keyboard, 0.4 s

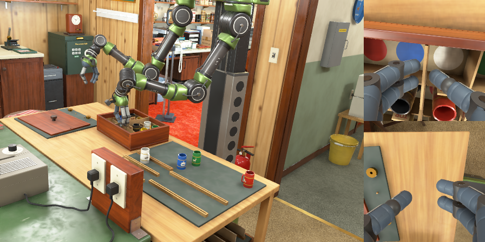R -499 508 1990, 0 100 0, 63 0 78, 30, tips 0 -24 146, 12 23 147, -12 23 147. L -240 596 1573, 10 99 -7, -66 11 74, 11, tips 0 14 145, 12 -13 146, -12 -14 147. Base. Camera 675, 3 34 94, 100 -9 0

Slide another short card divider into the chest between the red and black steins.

R> x1 L> d4 r39 w4 i1 j1 x9 thumb 0 -5 1 index 0 4 0 middle 0 5 0
